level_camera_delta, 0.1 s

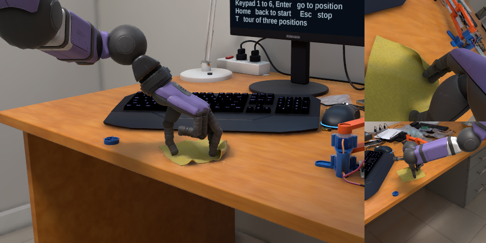R 8 352 1130, 1 100 -5, 99 -1 -12, 60, tips 13 13 123, 21 88 123, 4 87 124, -9 31 78, -18 32 71. Camera 368, -1 26 97, 100 3 0

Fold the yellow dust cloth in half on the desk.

R498503498500500500513t500494500i500507499m500507500r500500500l501500500
